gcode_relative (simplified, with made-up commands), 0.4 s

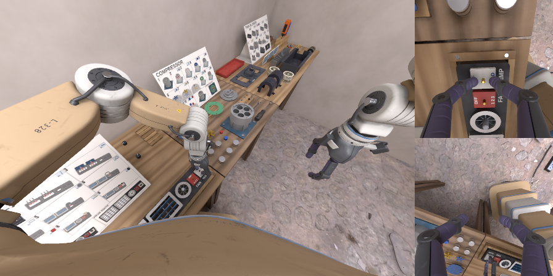R 296 -303 250, 0 0 -100, -98 21 0, 50, tips 0 -34 146, 0 33 146. L 329 57 59, 0 0 -100, -57 -82 0, 17, tips 0 16 145, 0 -17 146. Base. Camera 87 3 647, 58 5 -81, 8 -100 0

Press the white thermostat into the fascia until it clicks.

T1 G91 G1 X1.1 Y0.1 Z-0.3 A0.0 B0.0 C0.0 S50.6
T2 G91 G1 X1.0 Y0.2 Z18.8 A0.0 B0.0 C0.0 S13.8
T2 M100 (thumb) 0.0 -0.3 -1.0
T2 M100 (index) 0.0 0.0 0.1
